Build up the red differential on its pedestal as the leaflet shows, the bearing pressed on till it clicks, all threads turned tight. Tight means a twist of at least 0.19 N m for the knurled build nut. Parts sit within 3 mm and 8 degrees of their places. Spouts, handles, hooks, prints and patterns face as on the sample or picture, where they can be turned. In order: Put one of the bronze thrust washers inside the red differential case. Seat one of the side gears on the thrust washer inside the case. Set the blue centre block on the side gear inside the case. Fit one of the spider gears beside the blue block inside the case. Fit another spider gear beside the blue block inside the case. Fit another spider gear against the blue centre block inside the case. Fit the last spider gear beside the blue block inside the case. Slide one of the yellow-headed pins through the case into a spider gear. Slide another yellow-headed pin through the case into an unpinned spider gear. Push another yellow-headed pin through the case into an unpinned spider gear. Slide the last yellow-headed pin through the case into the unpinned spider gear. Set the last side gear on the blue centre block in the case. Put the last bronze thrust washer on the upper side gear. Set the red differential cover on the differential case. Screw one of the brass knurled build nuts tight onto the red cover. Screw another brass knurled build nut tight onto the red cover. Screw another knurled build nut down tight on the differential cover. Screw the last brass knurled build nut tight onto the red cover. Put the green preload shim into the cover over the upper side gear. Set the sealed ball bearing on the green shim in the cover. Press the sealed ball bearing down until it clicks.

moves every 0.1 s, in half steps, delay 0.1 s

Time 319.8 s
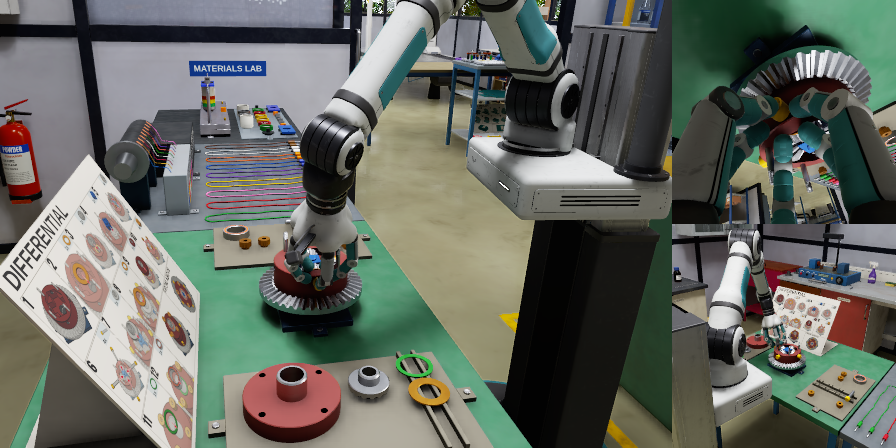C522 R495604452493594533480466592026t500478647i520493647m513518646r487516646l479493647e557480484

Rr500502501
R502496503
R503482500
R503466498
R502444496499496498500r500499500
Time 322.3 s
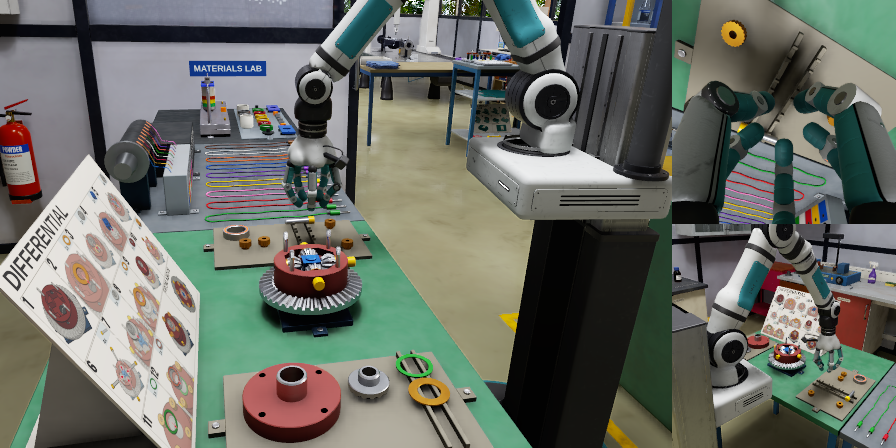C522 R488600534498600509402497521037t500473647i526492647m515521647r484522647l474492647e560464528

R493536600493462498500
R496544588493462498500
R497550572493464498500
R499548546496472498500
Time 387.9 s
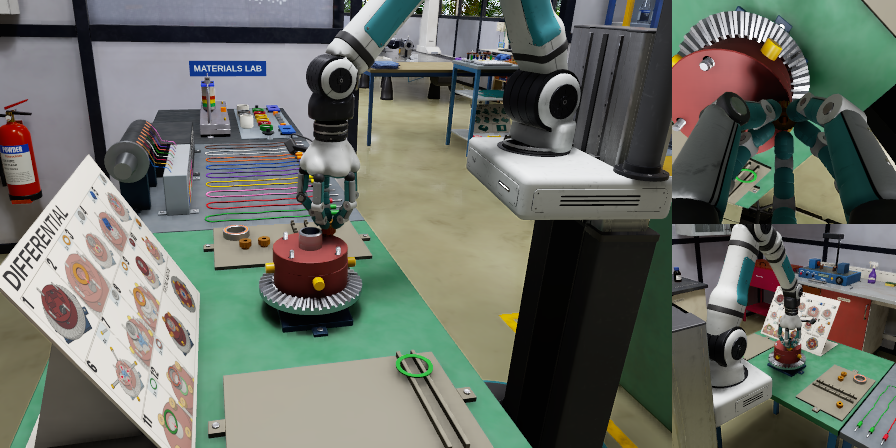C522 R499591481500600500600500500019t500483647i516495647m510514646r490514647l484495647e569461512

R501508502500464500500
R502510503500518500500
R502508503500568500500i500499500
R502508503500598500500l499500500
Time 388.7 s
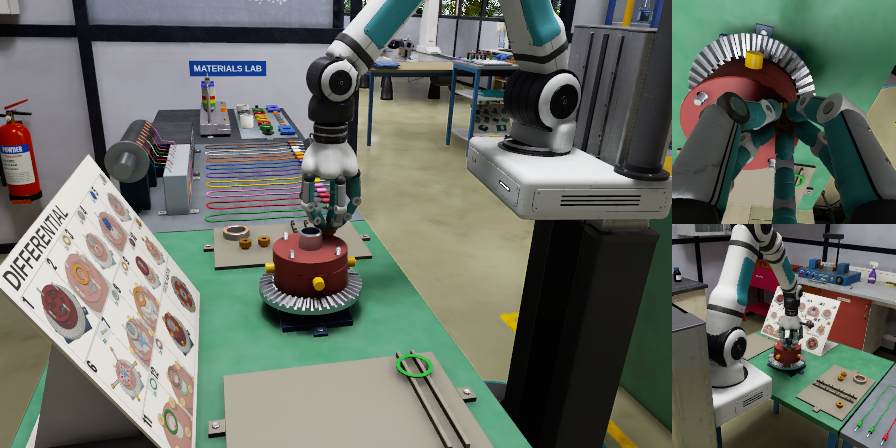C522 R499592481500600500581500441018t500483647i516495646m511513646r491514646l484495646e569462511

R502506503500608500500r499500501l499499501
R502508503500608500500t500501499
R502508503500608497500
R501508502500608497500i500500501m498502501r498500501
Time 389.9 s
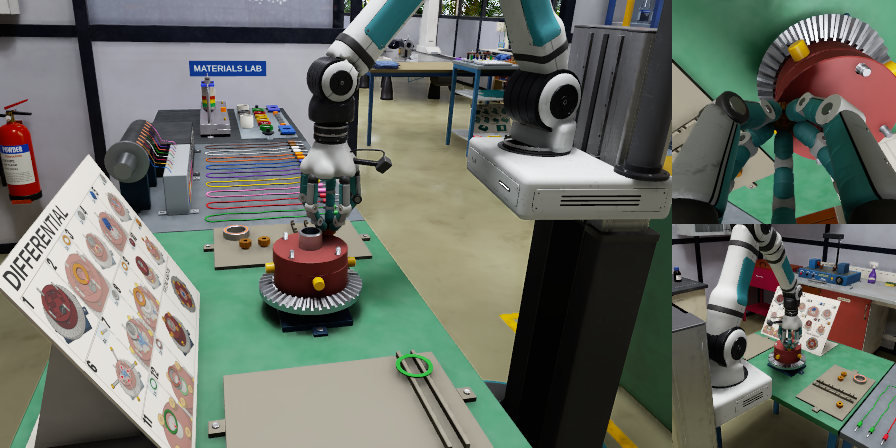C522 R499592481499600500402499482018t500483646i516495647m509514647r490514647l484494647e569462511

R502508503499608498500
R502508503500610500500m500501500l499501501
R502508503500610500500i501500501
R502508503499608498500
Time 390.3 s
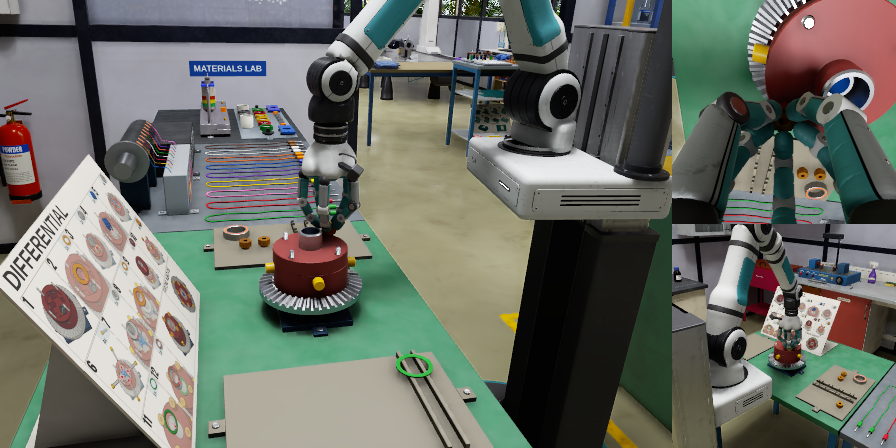C522 R499592481500600500418500557018t500483647i516495646m510515647r490514647l484495647e568462511

R502508503499608498500r498501500
R502508503500608500500
R502508503500608500500m501500500l498500500
R502506503500608500500
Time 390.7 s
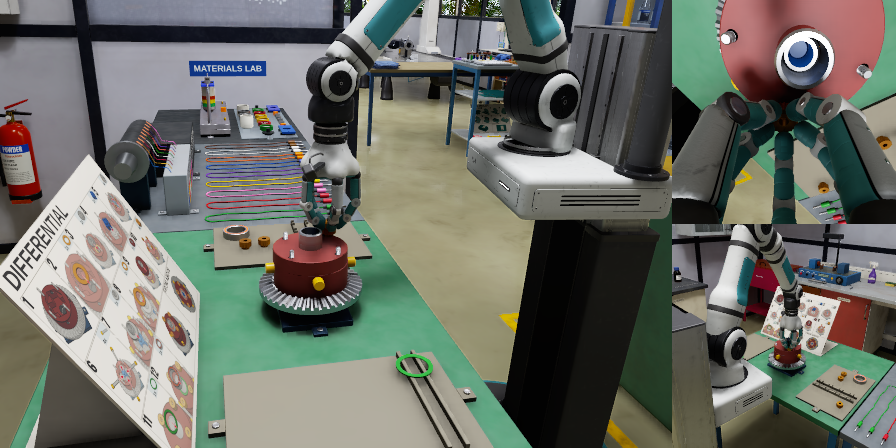C522 R499592481500600500480500598019t500483646i516495647m510515647r490514646l484495647e568462511

R502506503502610499500r499500501
R502506503502610499500
R502506503500608500500t500500501m500499500
R502506503500606500500
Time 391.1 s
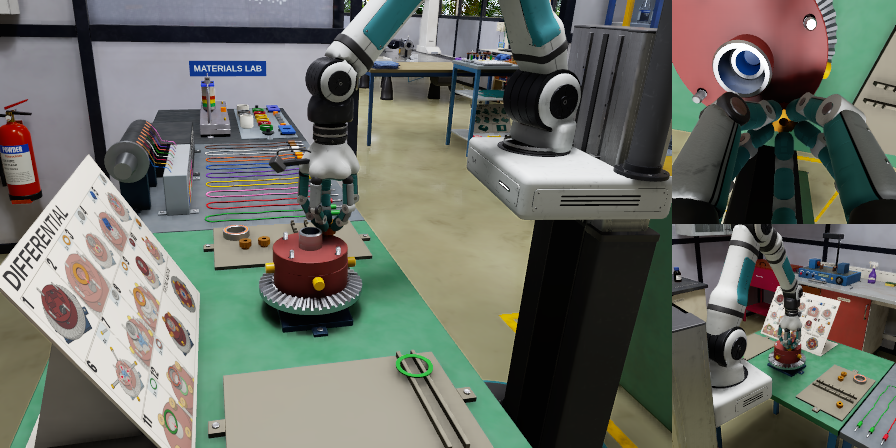C522 R499592481500600500555500583019t500483646i516495647m510515646r490514646l483495646e568462511

R502506503500574500500
R502506503500532500500i502500501m500499501l499499501
Rt500500499l500499501
Rr499500501
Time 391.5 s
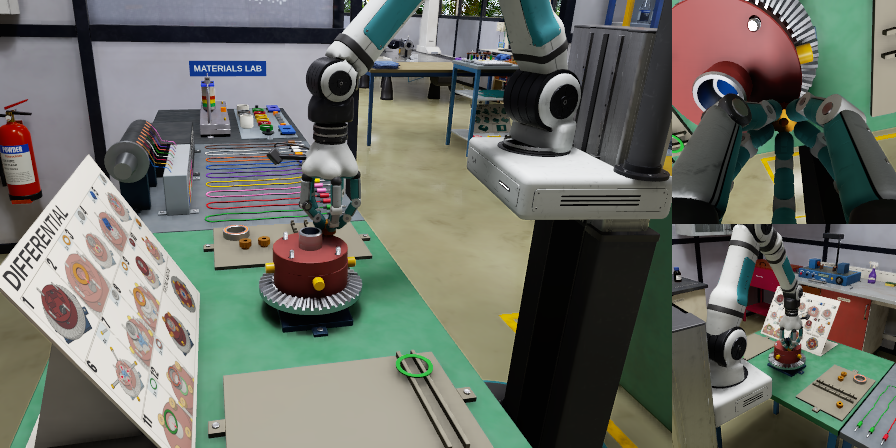C522 R499592481500600500584500554019t500483647i516495647m510514647r490514646l483495647e568462511

Rt500499499
R502500503
R502492503500500500500m501499499
R501492502500468500500r499500501
R501494502500426500500i500500499
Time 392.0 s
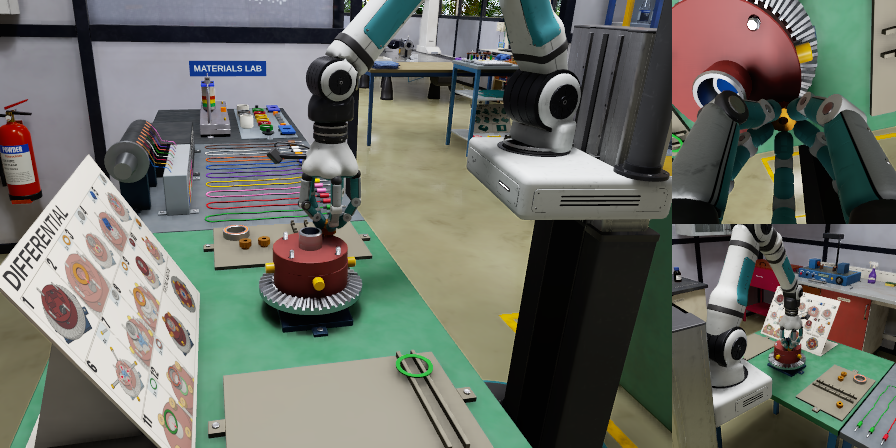C522 R499592481500600500584500554019t500482646i517495647m510514647r489514647l483494647e569461511

R503496500500400500500t500501500i499500499m500501500r501500499l501500499
R502496503500394500500
R502498503498394501500r501500499
R501498502498394501500
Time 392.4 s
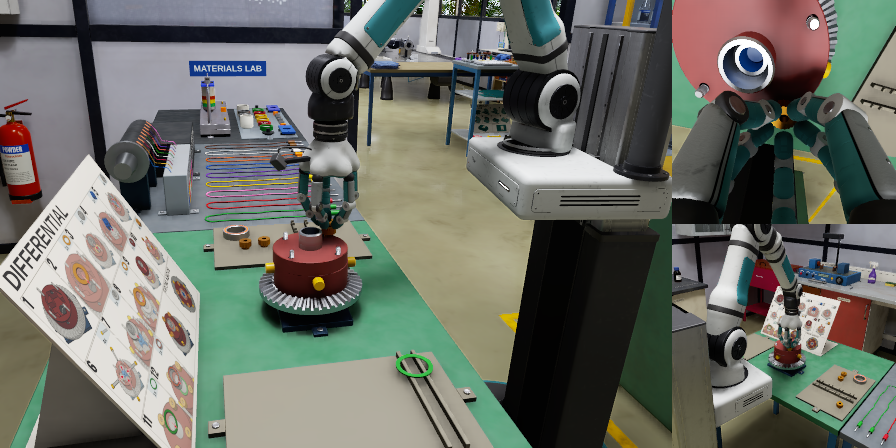C522 R499591481500600500535500594018t500483646i517495647m510514647r490514647l484494647e569461511

R501498502500394500500
R501498502500394500500
R502500503500394500500
R502500503500396500500
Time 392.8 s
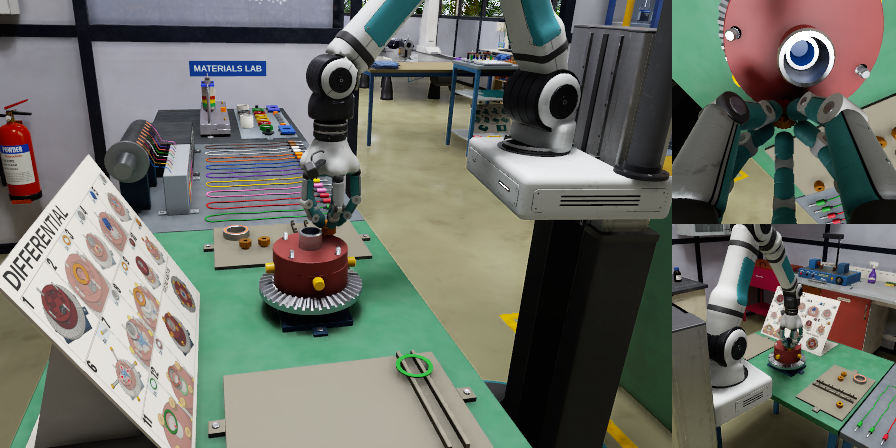C522 R499591481500600500459500591018t500483646i517495647m510514647r490514647l484494646e569461512

R502498503500396500500
R501498502499394498500
R501498502499394498500
R501500502500394500500
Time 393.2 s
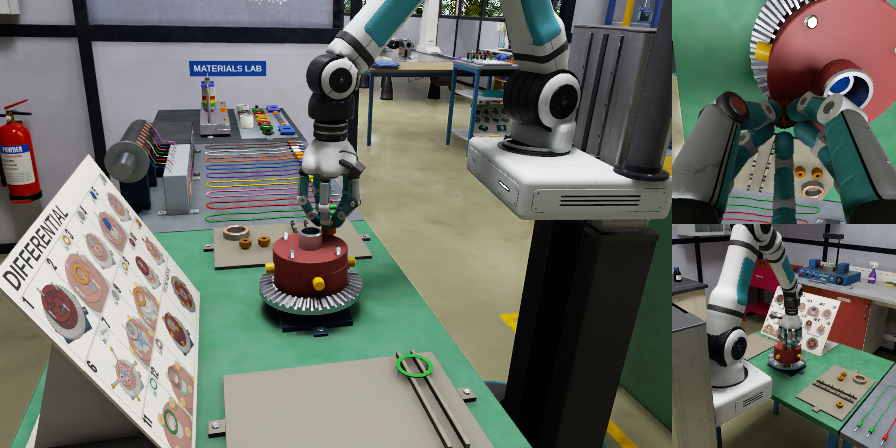C522 R499591481500600500407500537018t500483646i517495647m510514647r490514647l484494646e569461512

R501498502498394501500
R503498500498394501500
R502498503500394500500
R502500503500394500500
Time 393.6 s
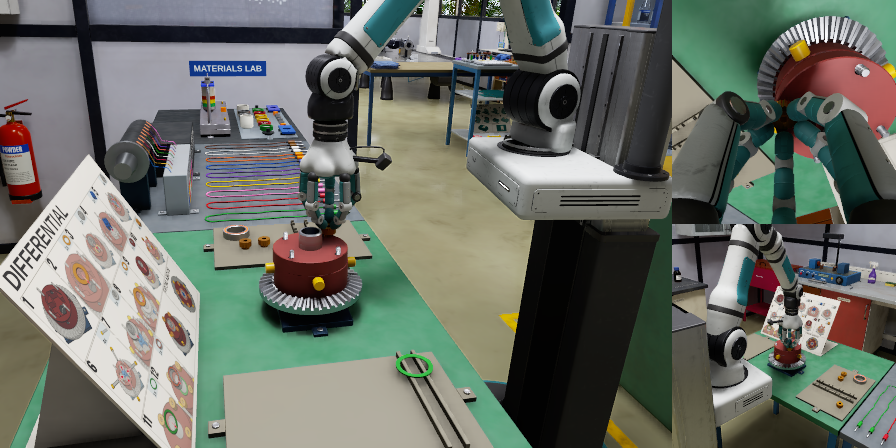C522 R499591481500600499408500461018t500483646i517495647m510514647r490514647l484494646e569461512

R501498502500394500500
R501498502500394500500
R501498502498394501500
R501500502498394501500
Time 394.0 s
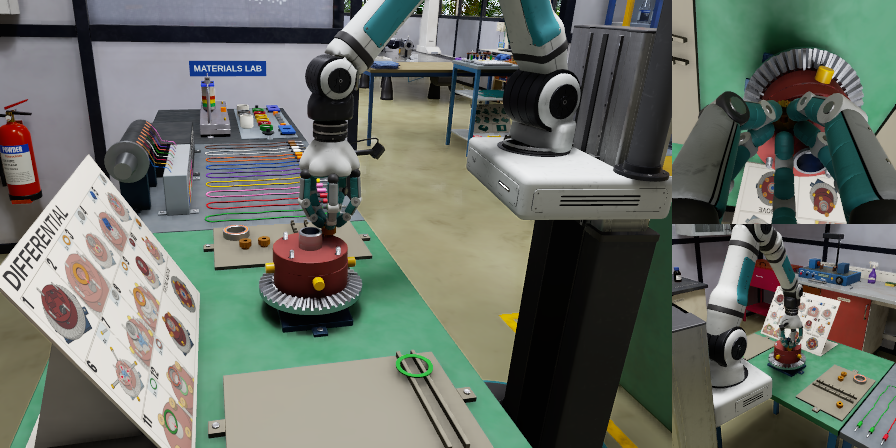C522 R499591481501600500462500408018t500483646i517495647m510514647r490514647l484494646e569461511

R502498503500394500500
R502498503500394500500
R501498502498394501500
R501498502498394501500
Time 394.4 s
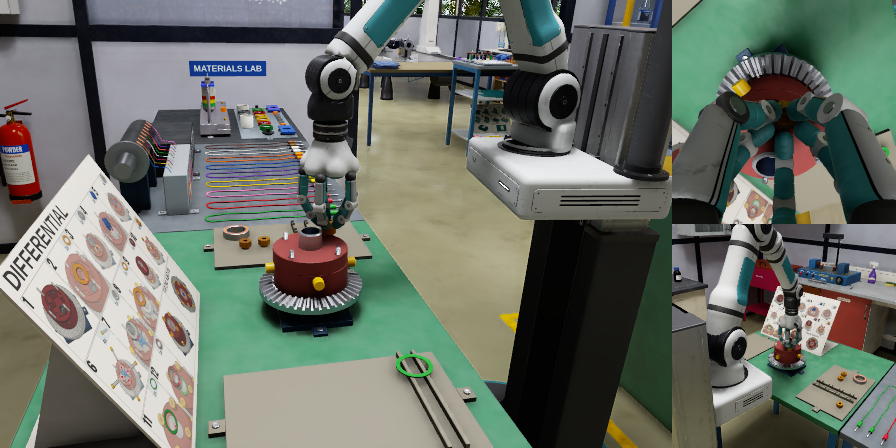C522 R499591481501600500538500407018t500483646i517495647m510514647r490514647l484494646e569461512

R502498503500394500500
R502498503500394500500
R501500502500394500500
R501500502498396501500
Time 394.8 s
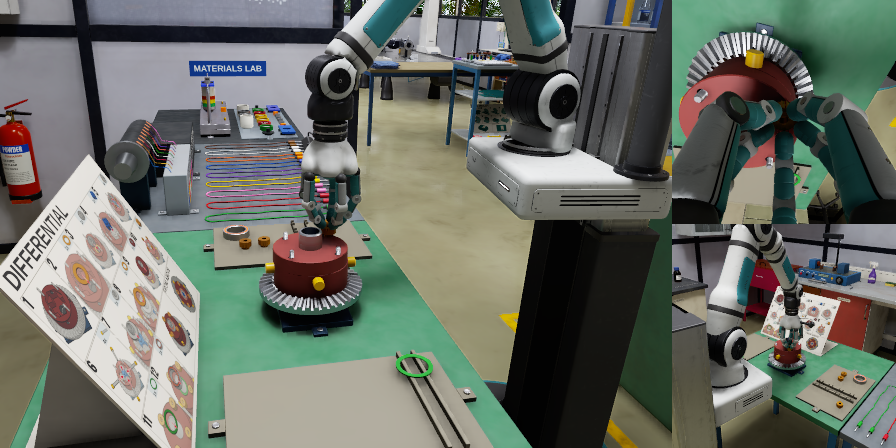C522 R499591481501600500592499461018t500483646i517495647m510514647r490514647l484494646e569461512

R503500500498402501500
R502504503498438501500
R502510503500484500500
R502508503500540500500
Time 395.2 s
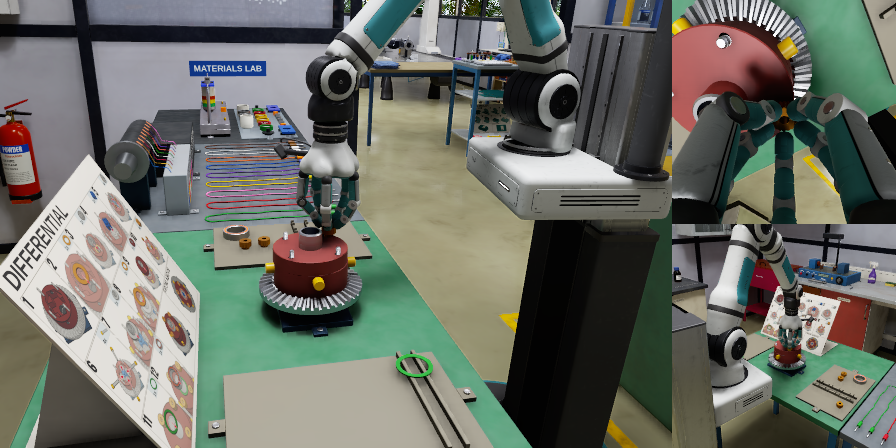C522 R499592481500600500597500524018t500483646i517495647m510514647r490514647l484494646e569462511

R502508503500582500500
R502508503500602500500t500499501l499500501
R502506503502608499500
R502506503502608499500
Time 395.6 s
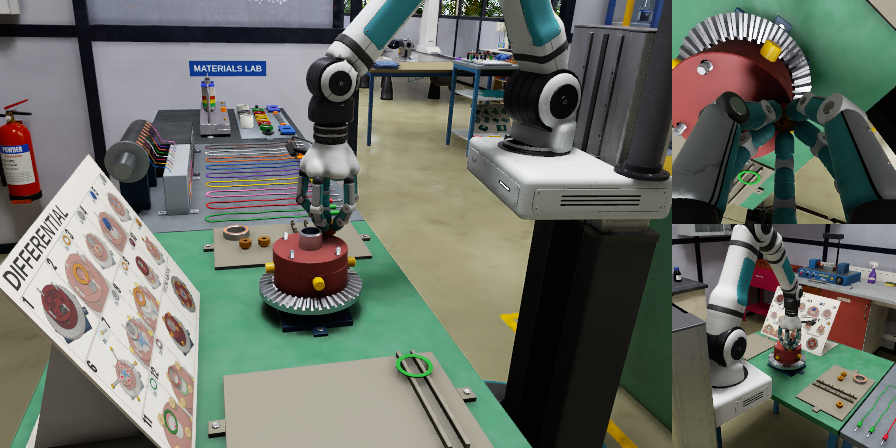C522 R499592481500600499598500478018t500483646i517495646m510514646r490514646l484495646e568462511

R502508503500608500500r499499500
R502506503500608500500
R502506503502610499500i499500500
R501508502502610499500
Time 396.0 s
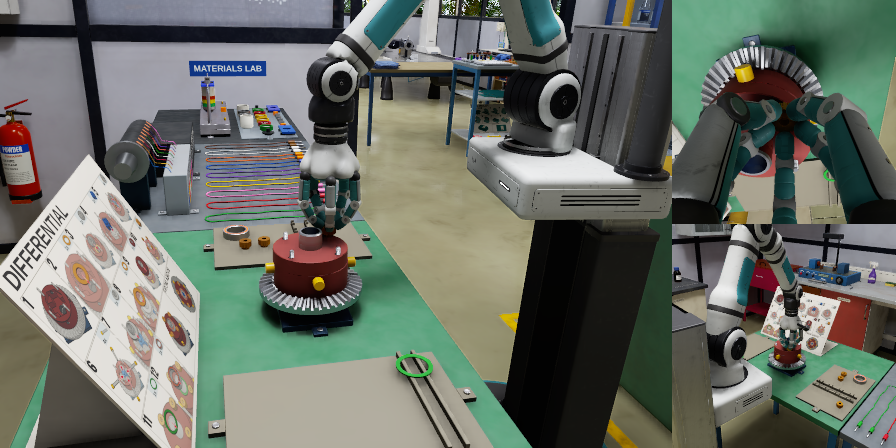C522 R499592481500600500554500416018t500483647i517495646m511514646r490514646l484495646e568462511

R502508503500608500500m499500500
R502506503500608500500m499501501r498499501l499499502
R502506503499608498500i499501500
R501508502499608498500
